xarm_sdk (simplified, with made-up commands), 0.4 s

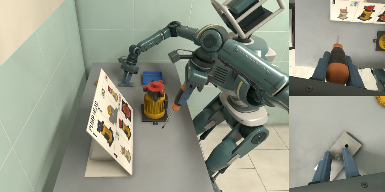R 495 -380 24, 34 26 -90, 59 -81 -1, 23. L 397 291 383, 26 -9 -96, -33 -94 0, 29. Base. Camera 644 824 808, -18 -78 -59, -98 20 3
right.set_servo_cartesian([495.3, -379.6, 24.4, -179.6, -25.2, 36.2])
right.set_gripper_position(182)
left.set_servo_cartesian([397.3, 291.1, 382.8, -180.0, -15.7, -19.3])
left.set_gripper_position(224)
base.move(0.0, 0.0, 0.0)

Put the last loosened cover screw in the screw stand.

right.set_servo_cartesian([492.8, -375.1, 42.7, -179.6, -25.2, 36.2])
left.set_servo_cartesian([397.3, 291.1, 383.1, -180.0, -15.8, -19.3])
left.set_gripper_position(0)
